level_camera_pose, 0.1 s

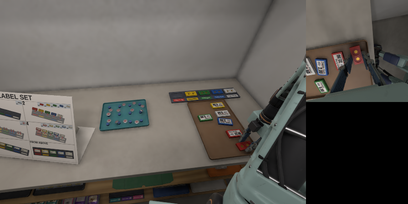R 431 606 339, 0 100 0, 20 0 -98, 36. Base. Camera 638, 0 70 71, 100 0 0
R608652335500600500520500402036 B500500500

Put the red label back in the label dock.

R608652335500600500520500402029
